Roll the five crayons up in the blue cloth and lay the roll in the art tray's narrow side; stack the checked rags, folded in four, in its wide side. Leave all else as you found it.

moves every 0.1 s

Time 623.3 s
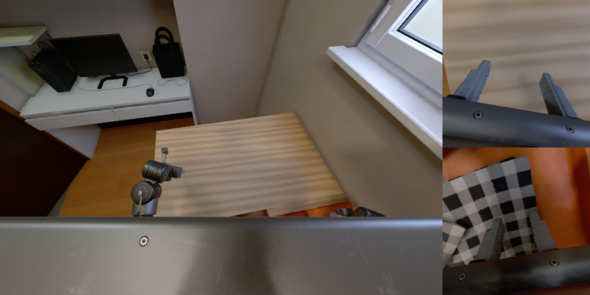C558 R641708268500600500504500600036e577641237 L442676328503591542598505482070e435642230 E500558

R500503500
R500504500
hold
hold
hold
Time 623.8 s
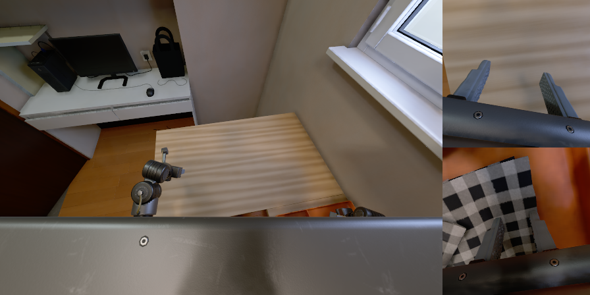C558 R642708268501600500504500600036e578641236 L443676328503591542598505482070e435642230 E500558

R500504500500500500497
hold
hold
hold
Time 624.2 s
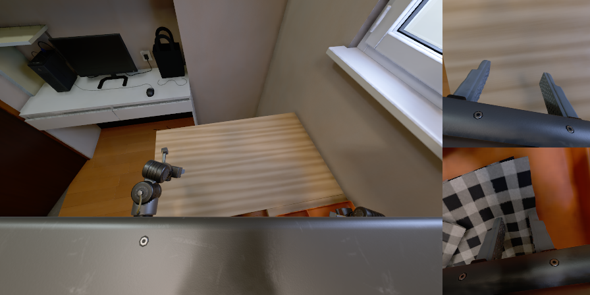C558 R642708268501600500504500600033e578641236 L443676328503591542598505482070e435642230 E500558

hold
R500503499
R500503498500500501496
hold
R499503497500500500497
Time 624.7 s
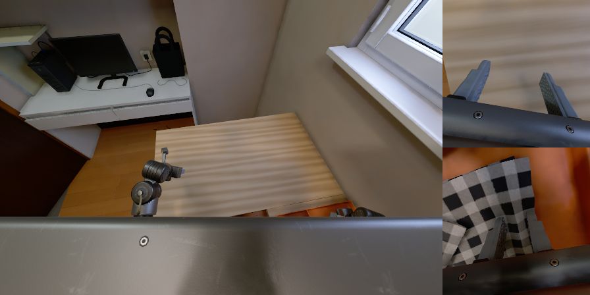C558 R641708267500600501504499600027e578641237 L442676328503591542598505482070e435642230 E500558

hold
R499503497499500500497
R499503497
R500503497
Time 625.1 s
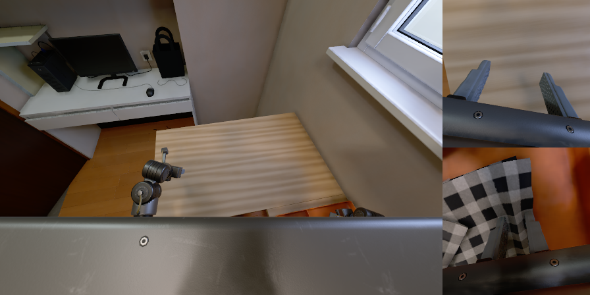C558 R641708267501600500504500600024e577641236 L442676328503591542598505482070e435642230 E500558

R499503497500500501500
hold
hold
hold
R500503498499500500497
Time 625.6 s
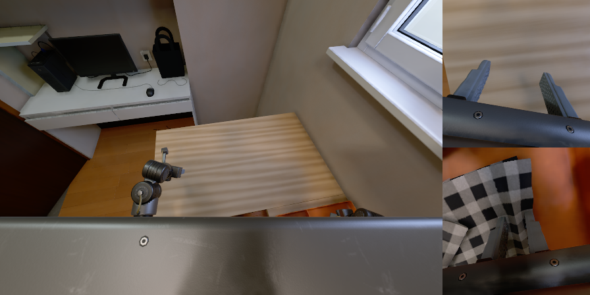C558 R641708267501600501504499600024e577641236 L442676328503591542598505482070e435642230 E500558

hold
hold
hold
R499503497500500501496
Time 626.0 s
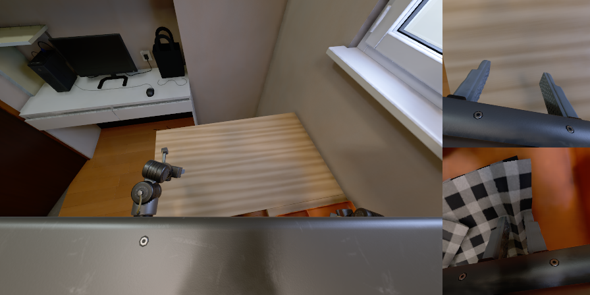C558 R641708267501600501504499600022e577641236 L442676328503591542598505482070e435642230 E500558

hold
R499503496499500500496
R499503496
R499503495499500500496
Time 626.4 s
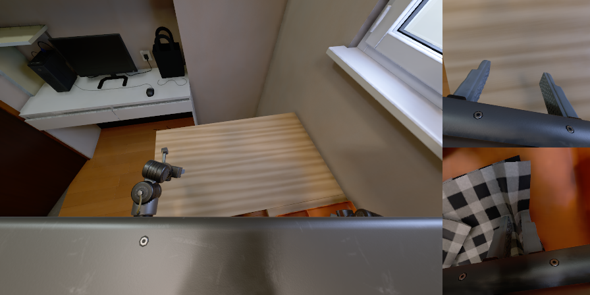C558 R641708266501600501504499600015e577641236 L442676328503591542598505482070e435642230 E500558

R499503495
R499503495499500501497
R500503495
R500503496499500501497
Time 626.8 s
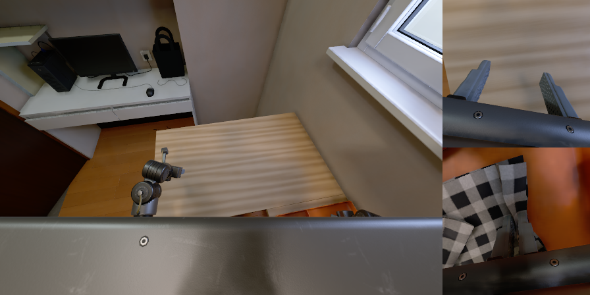C558 R641708265501600500504499600008e577641236 L442676328503591542598505482070e435642230 E500558

R499503496
R499503496499500500504
hold
R499503496499500500497
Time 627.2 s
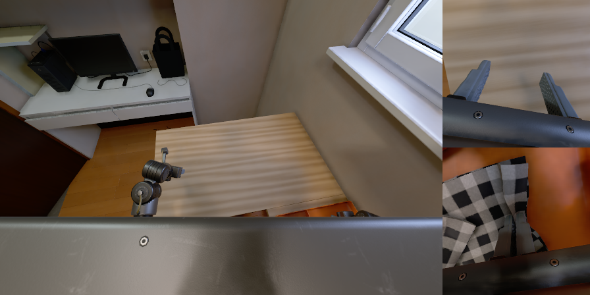C558 R641708264501600500504500600003e577641235 L442676328503591542598505482070e435642230 E500558

hold
hold
hold
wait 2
R499503498500500501506
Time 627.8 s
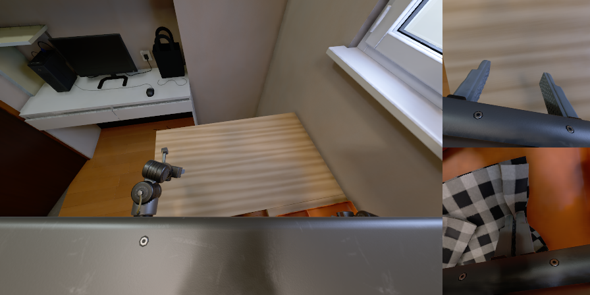C558 R641708264501600500504500600002e577641235 L442676328503591542598505482070e435642230 E500558

hold
hold
R499502498
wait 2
R499502498499500500500
